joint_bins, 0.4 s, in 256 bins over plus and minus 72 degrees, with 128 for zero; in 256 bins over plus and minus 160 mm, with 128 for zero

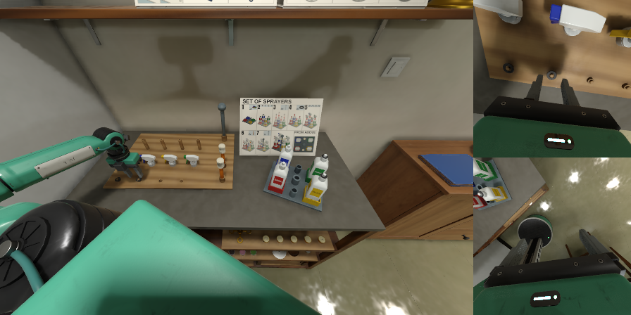R joints -9 130 25 111 131 -86 32, 452 -365 1293, 0 0 -100, 0 -100 0, 110. L joints 106 115 -119 109 -101 79 -155, 287 661 918, 0 0 -100, 47 -88 0, 39. Torso joints 696. Base. Head 29 46. Camera 123 40 1488, 61 34 -72, 49 -87 0

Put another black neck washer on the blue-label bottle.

128 128 128 128 128 128 128 255 127 127 126 127 128 125 128 89 128 128 128 128 128 128
